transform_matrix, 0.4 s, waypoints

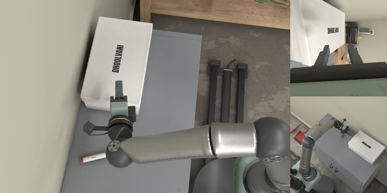R 585 -165 207, 18 -90 -39, 6 -38 92, 44. Camera 469 184 1133, 4 -35 -94, -99 -13 1
matrix: 0.981 0.061 0.185 0.585 0.194 -0.384 -0.903 -0.165 0.016 0.921 -0.388 0.207; gripper: 0.044

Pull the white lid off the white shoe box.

matrix: 0.835 0.179 0.520 0.553 0.548 -0.343 -0.763 -0.211 0.041 0.922 -0.385 0.209; gripper: 0.048
